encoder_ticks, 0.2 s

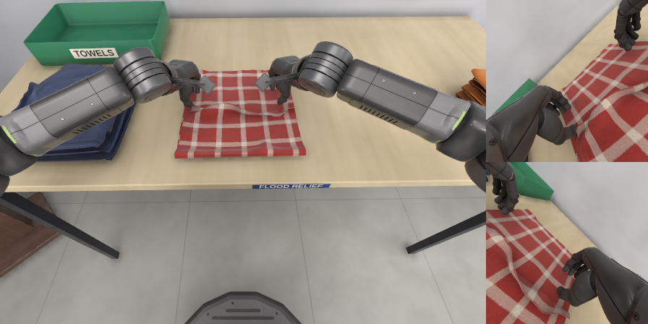R joints 85 33 -78 92 39 -59 52, 657 -89 30, 23 4 -97, 94 25 24, 31, tips 15 24 124, 21 70 125, 4 70 125, -12 71 122, -28 73 109. L joints 80 37 -72 97 36 -64 53, 647 131 27, 23 -2 -97, -96 17 -23, 32, tips 15 -23 124, 21 -71 125, 4 -71 125, -13 -71 122, -28 -73 110. Torso joints 176. Base. Head 0 46. Camera 159 0 445, 56 0 -83, 0 -100 0
3015,2421,1163,3099,2491,1373,2641,31,15,24,124,21,70,125,4,70,125,-12,71,122,-28,73,109,2960,2473,1230,3150,2457,1320,2648,32,15,-23,124,21,-71,125,4,-71,125,-13,-71,122,-28,-73,110,176,0,0,2048,2049,2570

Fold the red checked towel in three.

3015,2421,1163,3096,2492,1375,2639,31,15,24,124,21,70,125,4,70,125,-12,71,122,-28,72,109,2960,2471,1230,3146,2457,1322,2646,32,15,-24,124,21,-71,125,4,-71,125,-13,-71,122,-28,-73,110,176,0,0,2048,2049,2569
